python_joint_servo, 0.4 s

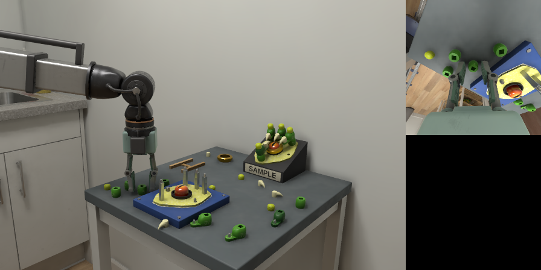R joints 44 81 95 87 0 -81 -88, 503 -444 24, 0 0 -100, 69 -72 0, 34. Torso joints 709. Base. Camera 1 -1083 366, 72 64 -27, 67 -74 1
arm.servo_j([0.776, 1.418, 0.095, 0.087, 0.003, -1.419, -1.541])
arm.gripper.move(0.034)
torso.move(0.709)
base.move(0.000, 0.000, 0.000)

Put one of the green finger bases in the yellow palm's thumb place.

arm.servo_j([0.776, 1.417, 0.095, 0.087, 0.003, -1.419, -1.540])
arm.gripper.move(0.010)
